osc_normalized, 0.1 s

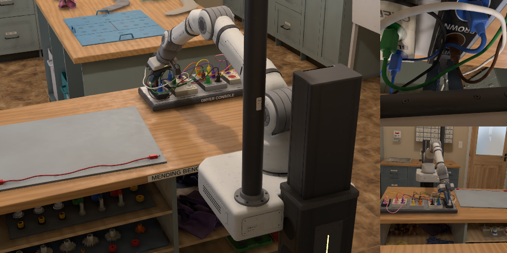R 888 112 76, 53 20 -83, -36 93 0, 11. Base. Camera -1238 728 937, 85 -30 -44, -35 -94 -2

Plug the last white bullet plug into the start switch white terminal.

[0.000, 0.000, 0.000, 0.000, 0.000, 0.000, 0.52, 0.000, 0.000, 0.000]
